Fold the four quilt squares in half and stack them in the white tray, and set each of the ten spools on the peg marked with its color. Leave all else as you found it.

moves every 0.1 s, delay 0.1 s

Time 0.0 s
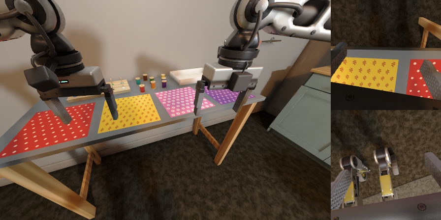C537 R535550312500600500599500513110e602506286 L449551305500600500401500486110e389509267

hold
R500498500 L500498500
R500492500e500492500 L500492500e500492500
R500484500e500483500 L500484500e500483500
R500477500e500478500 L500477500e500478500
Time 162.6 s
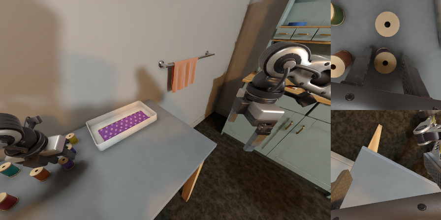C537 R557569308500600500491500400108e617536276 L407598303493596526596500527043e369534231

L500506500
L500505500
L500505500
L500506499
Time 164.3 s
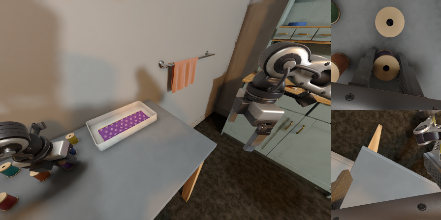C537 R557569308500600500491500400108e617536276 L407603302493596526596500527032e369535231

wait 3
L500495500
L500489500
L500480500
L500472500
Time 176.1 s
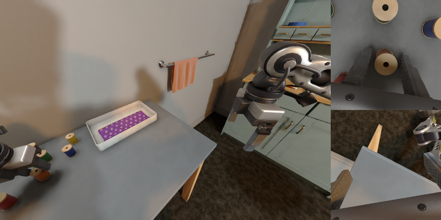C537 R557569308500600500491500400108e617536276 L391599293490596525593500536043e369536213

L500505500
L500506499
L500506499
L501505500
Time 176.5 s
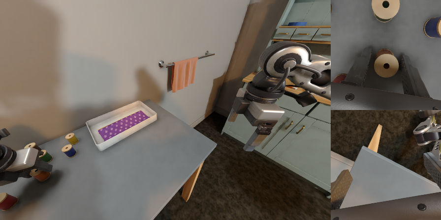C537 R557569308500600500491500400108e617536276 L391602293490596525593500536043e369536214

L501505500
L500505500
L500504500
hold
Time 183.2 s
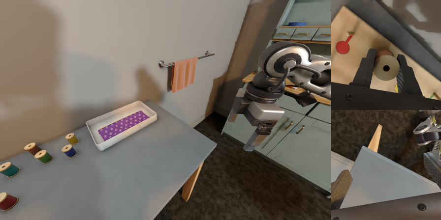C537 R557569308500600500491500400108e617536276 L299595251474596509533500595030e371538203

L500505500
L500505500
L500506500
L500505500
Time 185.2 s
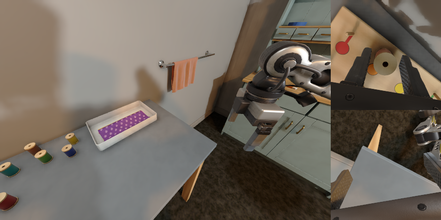C537 R557569308500600500491500400108e617536276 L299591252474596510533499595043e371539203

L519480505499508500500
L517488504499507500500
L508495502500503500500
L501500501
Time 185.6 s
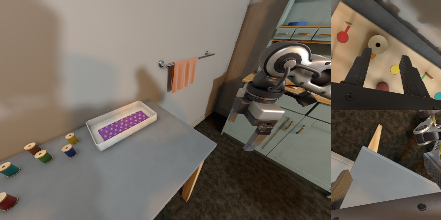C537 R556569308500600500491500400108e617536276 L305585253475596511540500592043e372540199

hold
hold
hold
L518499505500507500500
L535498510500514500500e507508482
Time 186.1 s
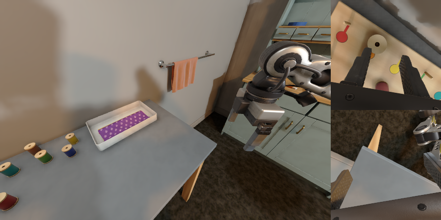C537 R557569308500600500491500400108e617536276 L306585254475596511541500591043e373540197

L542497511500516500500e508508481
L542498512500517500500e508506483
L542499512500517500500e507506486
L542499512500517499500e506505489
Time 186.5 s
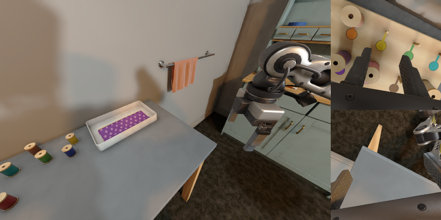C537 R557569308500600500491500400108e617536276 L326584259478596518565501576043e376543190

L542500511500517499500e505503491
L543500512500517499500e505502491
L543500512500516500500e504503494
L542501512500516500500e503503496
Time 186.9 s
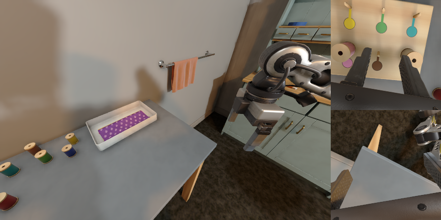C537 R556569308500600500491500400108e617536276 L345584265483596523582501557043e378545186

L542503511500517499500e502502497
L542503511500517499500e501501498
L542504511500516499500e500500500
L542505512500516499500e498499504
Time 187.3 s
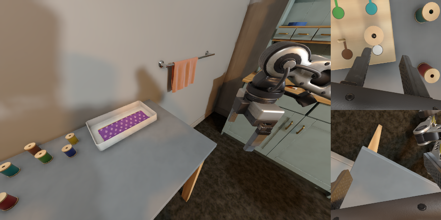C537 R557569308500600500491500400108e617536276 L361585269489596525593501538043e379545185

L542506512500517500500e497499505
L540507511500516500500e496498507
L531511508500513499500e497499506
L521515505500509499500e498499504
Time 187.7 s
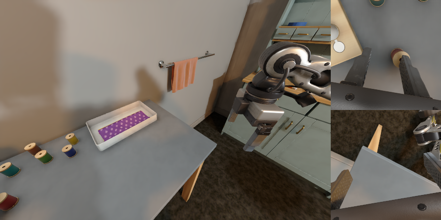C537 R556569308500600500491500400108e617536275 L379588274495596527599501514043e377545188

L511513503
L504510501500501500500
L500506500
hold
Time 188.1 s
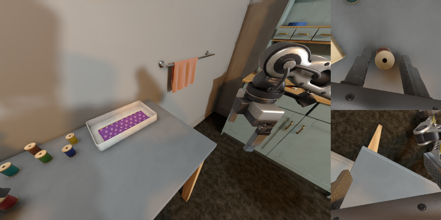C537 R557569308500600500491500400108e617536275 L383593275497596527600501508043e377544188

hold
hold
L500501500
L500502500
L500504500
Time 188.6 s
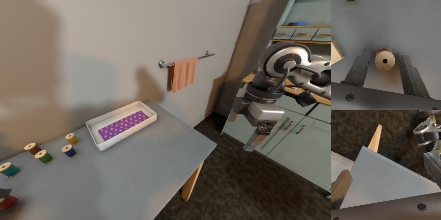C537 R557569308500600500491500400108e617536276 L383594275497596527600500508043e377544188

L500505499
L500506499
L500506500
L500505500
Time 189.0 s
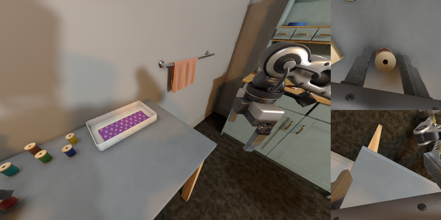C537 R556569308500600500491500400108e617536276 L383596275497596527600500509043e377544188

L501505500
L501506499
L500506500
L500505500
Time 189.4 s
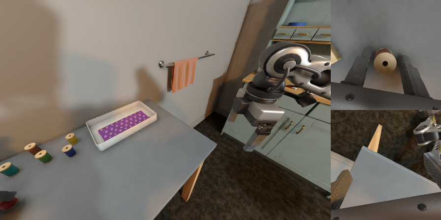C537 R556569308500600500491500400108e617536276 L383598274497596527600500508043e377544188

L500505500
L500506499
L500506499
L500506499
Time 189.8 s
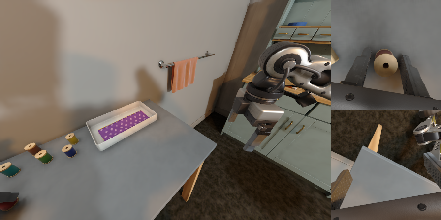C537 R556569308500600500491500400108e617536276 L383601274497596527600500508043e377543188

L500505500
L500504500
L500504500
hold
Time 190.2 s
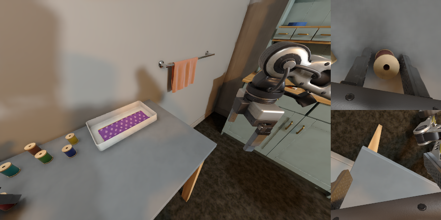C537 R557569308500600500491500400108e617536276 L383603274497596527600500509043e377543188

L501501500500500499500
hold
L500500500
L500500500500500500496
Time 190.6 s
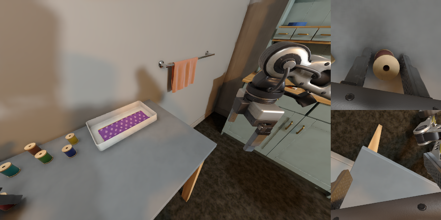C537 R557569308500600500491500400108e617536276 L383604274498596527600500509043e377543188

hold
L500500500500500500496
hold
L500500500500500500496
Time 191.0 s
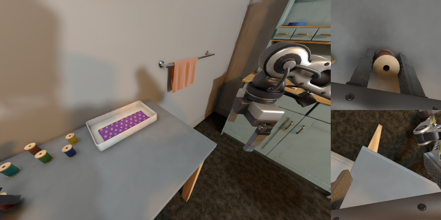C537 R557569308500600500491500400108e617536276 L383604274498596527600500509035e377543188

hold
L500500500500500500496
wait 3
L500495500
L500489500
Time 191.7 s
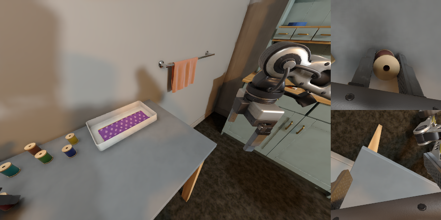C537 R557569308500600500491500400108e617536275 L383603274498596527600500509032e377543188

L500480500e501504499
L500472500e501505499
L498467499e500502500
L494466498500498500500e500502501
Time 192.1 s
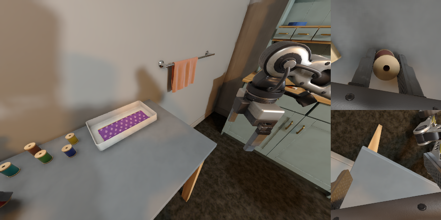C537 R557569308500600500491500400108e617537276 L383593274498596528600500509032e378544187

L483475495500492500500
L472485491500486500500
L466492488500484500500
L464493488500484500500e504503494
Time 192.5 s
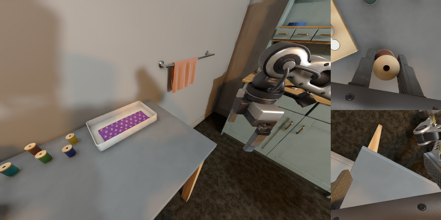C537 R557570308500600500491500400108e617536275 L374584271494596527597499523032e379545185

L464494488499484501500e502503497
L464495488500483501500e502501497
L464496488500483500500e501500498
L464498487500483500500e500499500
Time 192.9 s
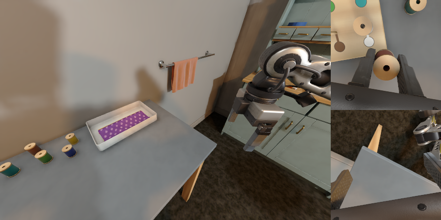C537 R557569308500600500491500400108e617536276 L356581265487596524587499549032e380546184

L465499488500484501500
L465500487500484501500
L464500487500483500500e498500503
L464500487500483500500e497500505
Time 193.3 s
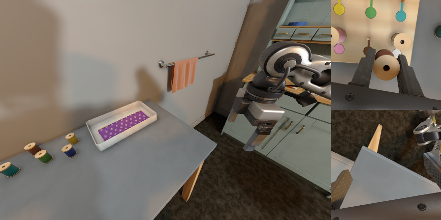C537 R556569308500600500491500400108e617536276 L342581260482596521574499567032e379545184

L465500487500484500500e496499507
L465500487500484501500
L465500487500484501500
L465499487500483501500
